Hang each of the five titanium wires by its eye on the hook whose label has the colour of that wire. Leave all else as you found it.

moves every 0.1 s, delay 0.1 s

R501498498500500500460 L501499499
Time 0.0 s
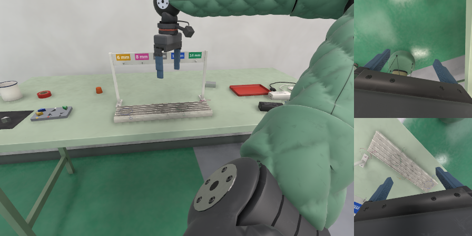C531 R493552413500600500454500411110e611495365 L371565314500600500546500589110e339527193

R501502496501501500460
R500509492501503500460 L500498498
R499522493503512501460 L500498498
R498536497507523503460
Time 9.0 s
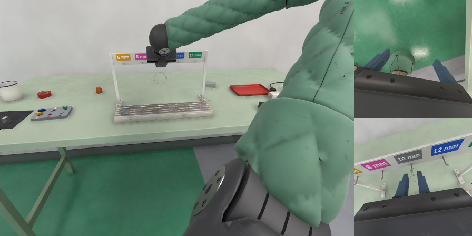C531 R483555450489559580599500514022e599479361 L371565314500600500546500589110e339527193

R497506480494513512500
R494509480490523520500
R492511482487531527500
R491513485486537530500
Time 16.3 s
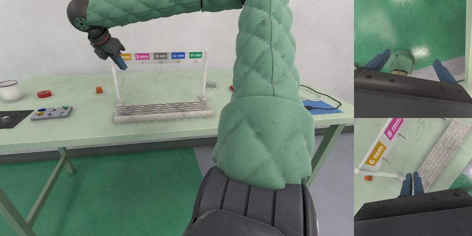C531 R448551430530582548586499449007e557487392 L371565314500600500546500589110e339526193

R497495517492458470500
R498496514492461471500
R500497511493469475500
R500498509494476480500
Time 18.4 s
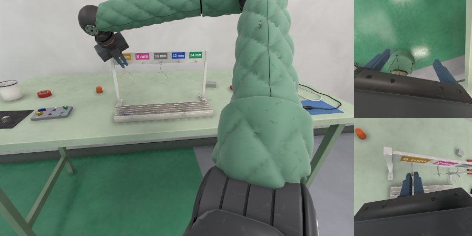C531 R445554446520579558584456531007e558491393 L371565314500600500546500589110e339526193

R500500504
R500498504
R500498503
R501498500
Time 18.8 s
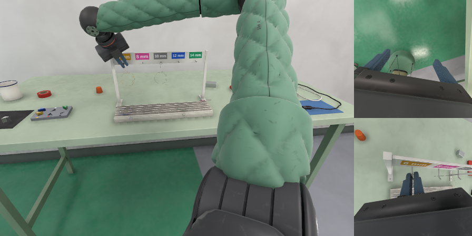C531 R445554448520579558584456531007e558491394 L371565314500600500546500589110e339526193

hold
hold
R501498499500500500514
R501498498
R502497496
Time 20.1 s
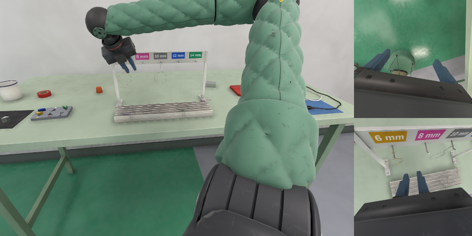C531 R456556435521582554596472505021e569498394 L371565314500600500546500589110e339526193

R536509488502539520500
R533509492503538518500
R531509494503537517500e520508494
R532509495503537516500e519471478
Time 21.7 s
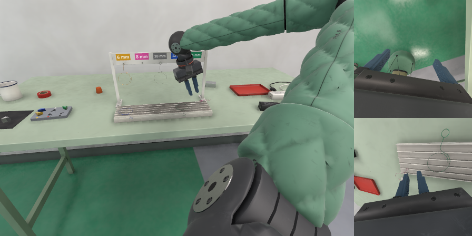C531 R521583438530595507407531478021e608496368 L371565314500600500546500589110e338527193

R518511507507545500500
R512510506506537499500
R507507504504526499500
R503504502503517500500
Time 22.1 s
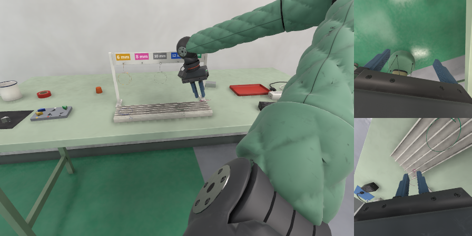C531 R528588441531595496413529540021e605493368 L371565314500600500546500589110e338527193

R502501501502509500500
R501499500
hold
hold
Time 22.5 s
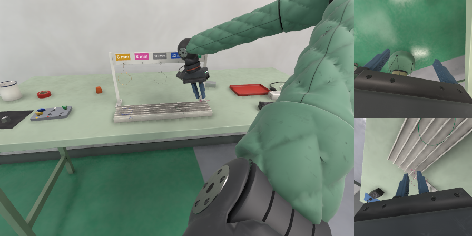C531 R528589442530595495418529550021e604493369 L371565314500600500546500589110e338527193

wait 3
R500498498
hold
R500498499
hold
R500498499
R500499498
R500503498
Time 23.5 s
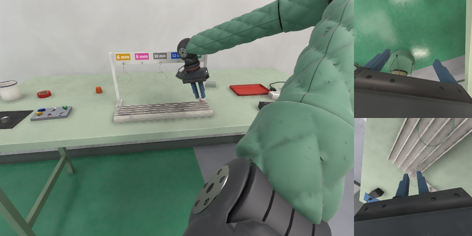C531 R528589442530595495418529550021e604493369 L371565314500600500546500589110e338527193

R501507498
R502508498
R502507498
R502504498500501500500
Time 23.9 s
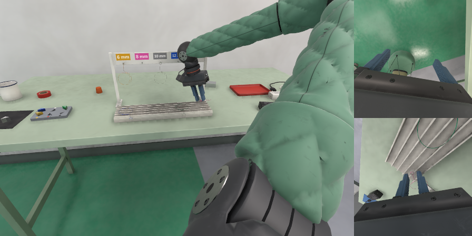C531 R528593442530595495418529550021e604494370 L371565314500600500546500589110e338527193

R501502499
hold
hold
R501498499500500500489
hold
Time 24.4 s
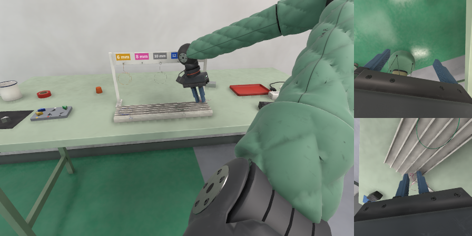C531 R529594442530595494419529550021e604494370 L371565314500600500546500589110e338527193

hold
R500498498501500500497
hold
hold
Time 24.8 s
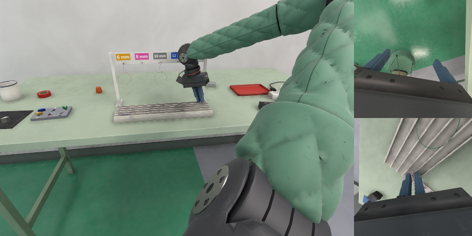C531 R529594441530595495419529551009e604494370 L371565314500600500546500589110e338527193

hold
hold
R501496498
R500493497
R499488496
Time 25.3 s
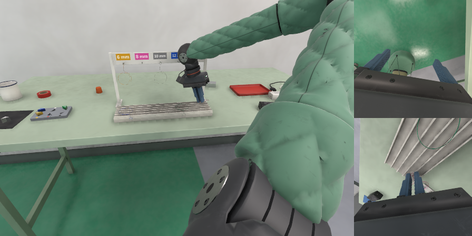C531 R529594441530595495419529551009e604494370 L371565314500600500546500589110e338527193

R497483494500499500500
R493478492500497500500
R488474491499493501500
R482472491498482502500
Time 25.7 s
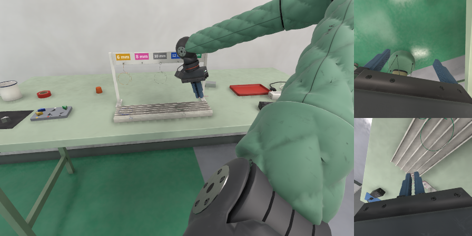C531 R526586439531595496417529548009e604492368 L371565314500600500546500589110e338527193

R476471491498470503500
R472472492498459503500
R468472492498451502500
R466474493499447500500
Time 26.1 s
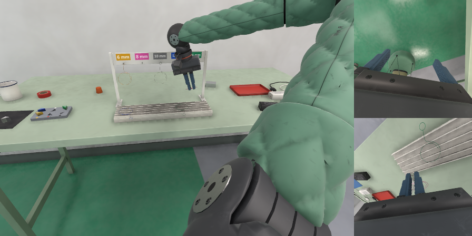C531 R515575436526596507403526501009e607493367 L371565314500600500546500589110e339527193

R464475494500447497500
R464477495501447495500
R463478495501447493500
R463479496503448491500e486512520
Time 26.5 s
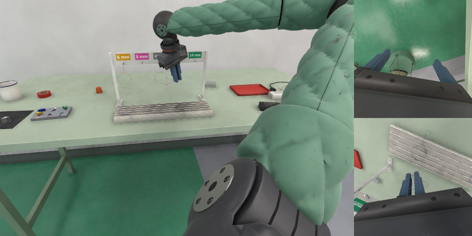C531 R500565434518595525433531432009e607500371 L371565314500600500546500589110e339527193

R463480497504448489500
R463481498505449486500
R463483500506450484500
R464484503508450482500
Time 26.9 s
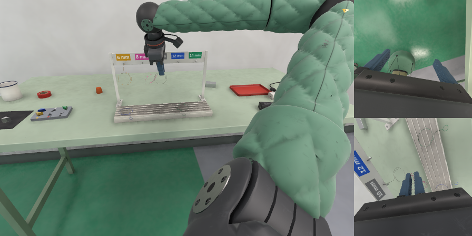C531 R483557434510590542506541409009e602504378 L371565314500600500546500589110e339527193

R468486506509452481500e480501515
R471488508510452478500e482494510
R477491509511454477500
R482493511512455475500
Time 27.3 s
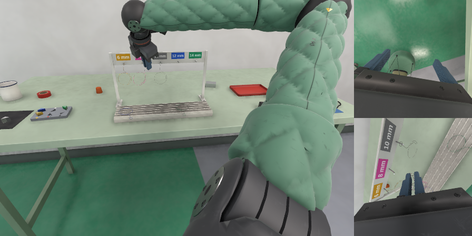C531 R470552437501582557574538444009e595503383 L371565314500600500546500589110e339527193

R487495513513459475500
R492497513512467478500
R496498511510473482500
R499498507507482488500
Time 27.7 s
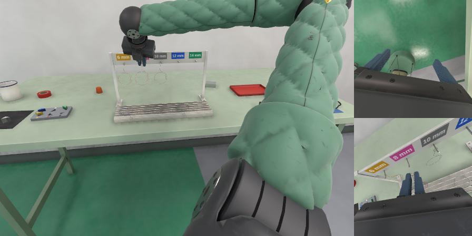C531 R464551443493573568599510500009e592499382 L371565314500600500546500589110e339527193

R500499504504490492500
R500498501502495497500
hold
hold
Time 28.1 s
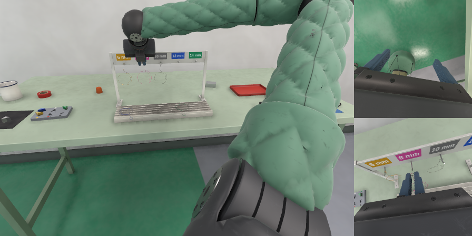C531 R464551445489570571599500515009e593497381 L371565314500600500546500589110e339527193

hold
hold
R500500502
R499502506
R499502506
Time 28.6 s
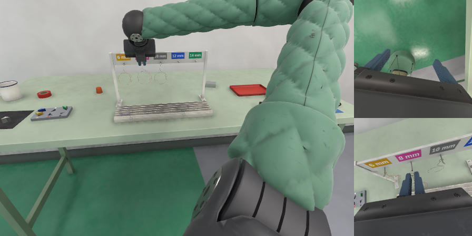C531 R464552446489570571599500515009e593497381 L371565314500600500546500589110e339527193

R500501504
R500501503
R500502502
R500502502
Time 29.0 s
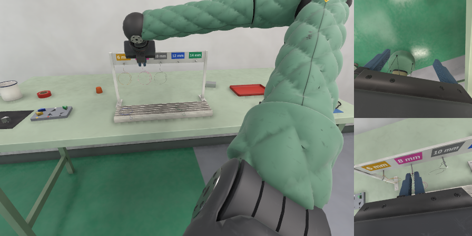C531 R463553448489570571599500515009e592498382 L371565314500600500546500589110e339527193

R500502503
R500502503
R501501503
R500500504
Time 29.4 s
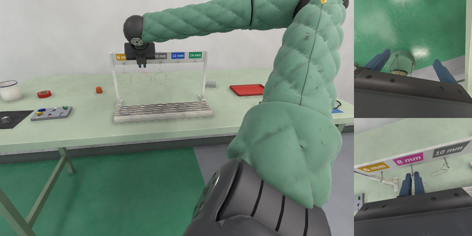C531 R463555450489570571599500515009e591499383 L371565314500600500546500589110e339527193

R500499504
R500498502
hold
hold
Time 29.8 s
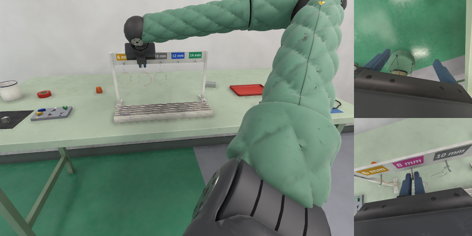C531 R463555452489570571599500514009e591500384 L371565314500600500546500589110e339527193

hold
R501498499500500500511
R501498498
R501498496
R501498492
R502498486
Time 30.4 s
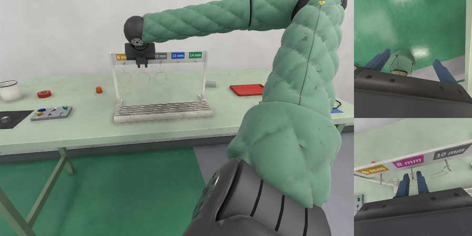C531 R463555451489570571599500514020e591500383 L371565314500600500546500589110e339527193

R502498480500501501500
R500501473497506506500
R498505468494513513504
R497509466490524522500
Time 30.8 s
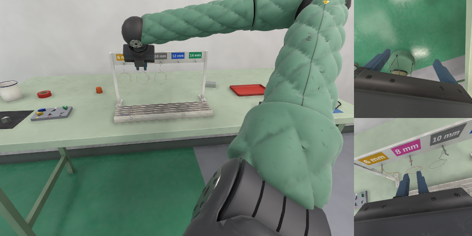C531 R463556442489571569599507508020e592499383 L371565314500600500546500589110e339527193

R495512466487533529500
R494515467485538532500
R493517468485540531500
R492519469485542530500
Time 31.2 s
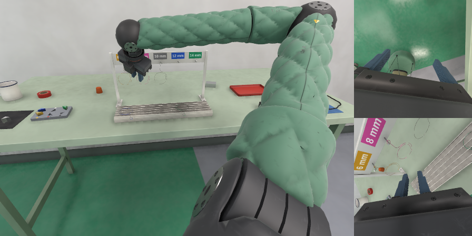C531 R460563428489579560579544457024e593510388 L371565314500600500546500589110e339527193

R492520472485543527500
R493522473485544526500
R494524475485544525500
R494524478485546524500
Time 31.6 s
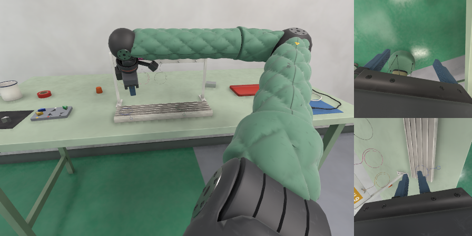C531 R457573416490587548514549414024e589527396 L371565314500600500546500589110e339527193

R495524481485546521500
R497523485485547519500
R499521489485548518500
R500516493487543515500
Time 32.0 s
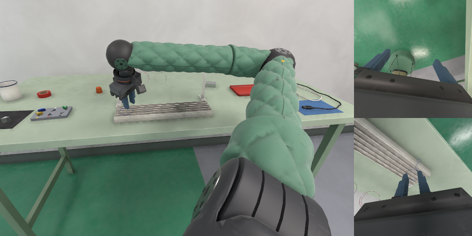C531 R454584409491594534441522423024e585542402 L371565314500600500546500589110e339527193

R501513495489537512500
R502508497492526508500
R502504499495516504500
R501501499497508502500
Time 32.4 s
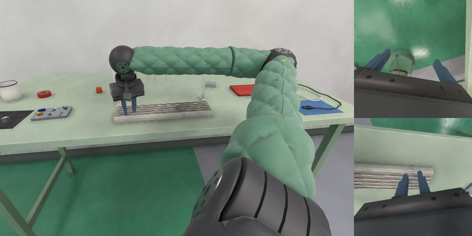C531 R454589408490596525409502458024e585542401 L371565314500600500546500589110e339527193

R501499499
hold
hold
hold
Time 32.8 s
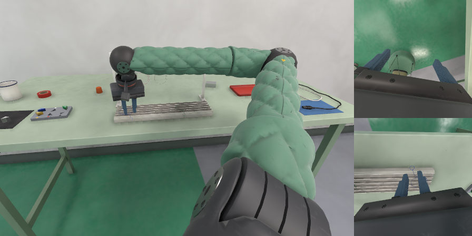C531 R454590408490597523407500462024e585541401 L371565314500600500546500589110e339527193

hold
R501505499
R501511499500499500500
R501513498
R501510498501499500500
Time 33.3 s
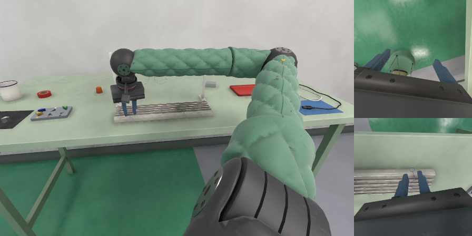C531 R454592408490597523408500461024e586541401 L371565314500600500546500589110e339527193

R501507499
R501505499
hold
hold
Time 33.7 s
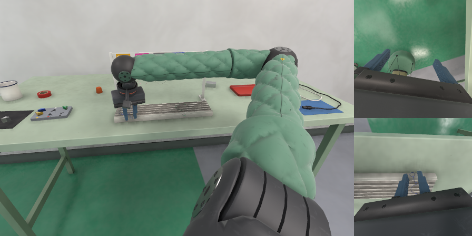C531 R454597408490597524408500461024e586541401 L371565314500600500546500589110e339527193

R501498499500500500488
hold
hold
hold
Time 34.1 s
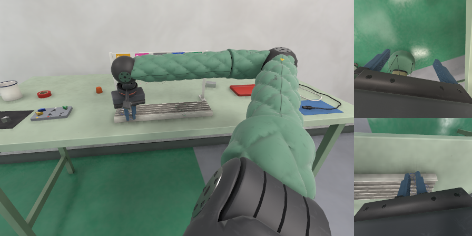C531 R454597407490597524408500461014e585541401 L371565314500600500546500589110e339527193

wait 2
R502493499
R503488500501498500500
R507479503503491498500
R512472506506482495500
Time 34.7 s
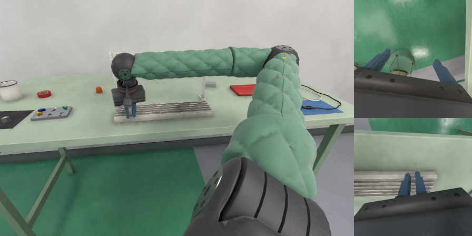C531 R455594408490596524409501458014e586539400 L371565314500600500546500589110e339527193

R520465511511470491500
R527461516515459487500
R532461519516455484500
R534464521517455481500
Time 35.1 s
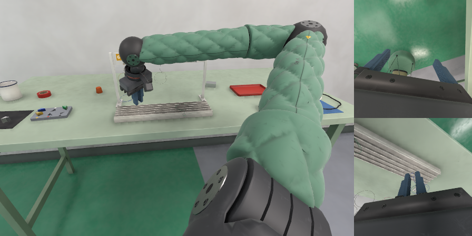C531 R464579414490593536441524423014e594522392 L371565314500600500546500589110e339527193

R535467523517455479500
R535470523516457478500
R536471525517459476500
R536472526517460474500
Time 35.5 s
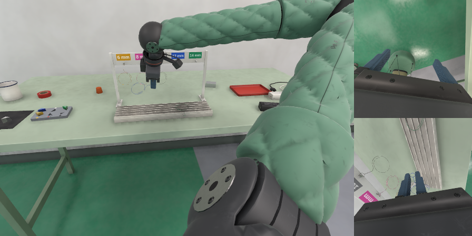C531 R479566425489585551510552415014e607504374 L371565314500600500546500589110e339527193

R537473528518460471500
R537475529518461469500
R533478529518462467500
R529481529518463465500
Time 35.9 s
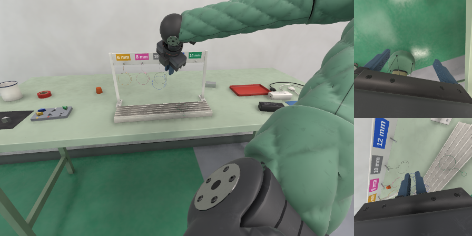C531 R494555438489574566575550456014e616493357 L371565314500600500546500589110e338527193

R522487525517468467500
R515492521515472470500
R509496516511480476500e494494502
R504497511507488484500e501511512
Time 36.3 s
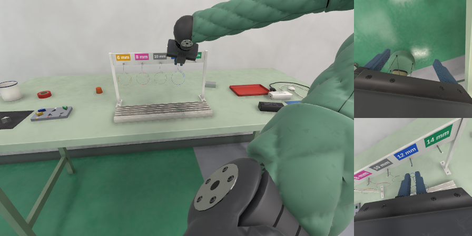C531 R503551449489563577599511506014e616483347 L371565314500600500546500589110e338527194

R502499505504494492500e503516514
R501498501
hold
hold
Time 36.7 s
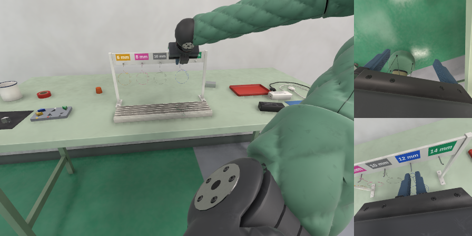C531 R503551451489560579599500514014e617487348 L371565314500600500546500589110e338527193

hold
hold
R500500503
R499501507
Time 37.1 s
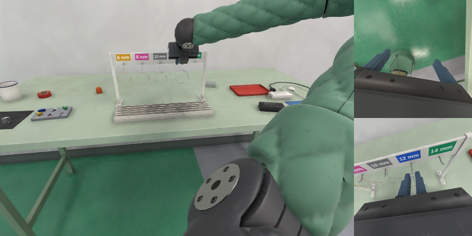C531 R503551451489560579599500514014e618487349 L371565314500600500546500589110e338527193

R499501507
R499500504
R499501503
R500503504
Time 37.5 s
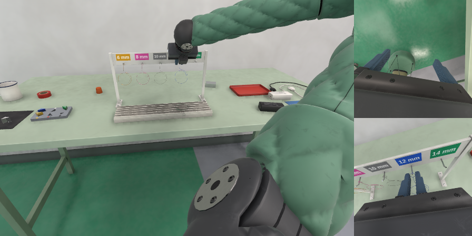C531 R503552454489560579599500514014e616487351 L371565314500600500546500589110e338527193

R500504505
R500503505
R499503506
R499502505
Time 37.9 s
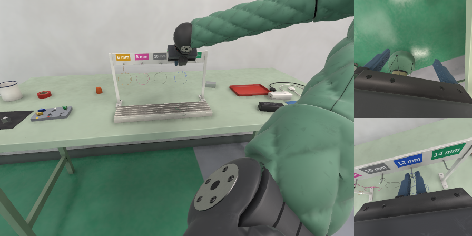C531 R502555457489560579599500514014e616489353 L371565314500600500546500589110e338527193

R500500503
hold
hold
hold
R500498499500500500513
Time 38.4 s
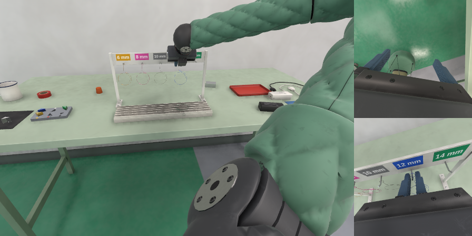C531 R502555459489560579599500514014e615489354 L371565314500600500546500589110e338527193

hold
R501498496
R502498493
R503498488
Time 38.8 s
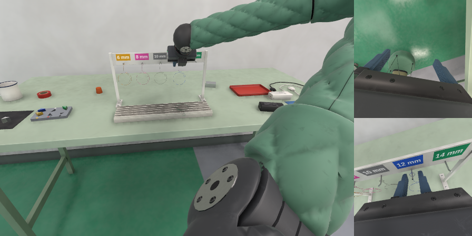C531 R502555458489560579599500514027e615489354 L371565314500600500546500589110e338527193

R503498483
R503500477498503504500
R503503473496509510500e508510500
R503507471492519521500
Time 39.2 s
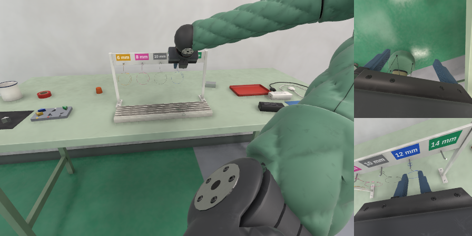C531 R503556450489561578599505510027e617488351 L371565314500600500546500589110e338527193

R503511469488527530500
R503513469486533534500
R502514469484538536500
R502516472484540534500
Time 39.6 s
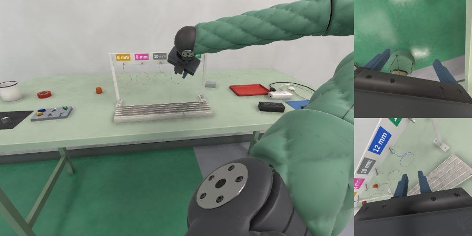C531 R504562437491570570582545465027e624498351 L371565314500600500546500589110e338527194

R502518474485541533500
R502520475486542531500
R503521476486544529500e500521514
R503523477486547528500e499520515
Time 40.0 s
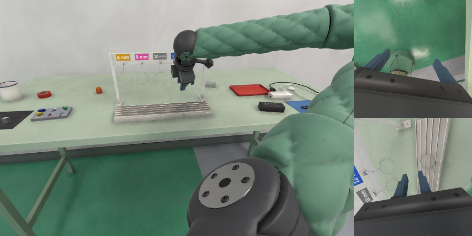C531 R505570427494581558518558421027e627507354 L371565314500600500546500589110e338527193

R504524480486548527500e498516513
R504523482487548525500e498514512
R503522485488548522500e496513514
R503520489488550520500e494511515
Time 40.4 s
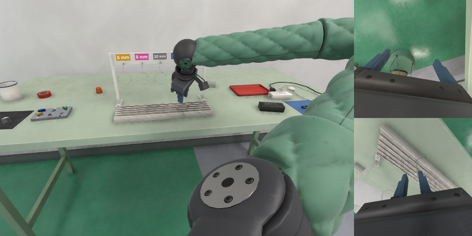C531 R506581419497590544441534427027e628514357 L371565314500600500546500589110e338527193

R504519492488551518500e493509514
R503515494490545515500e493508512
R502511496493537511500e494506511
R502506497495527507500e495503509
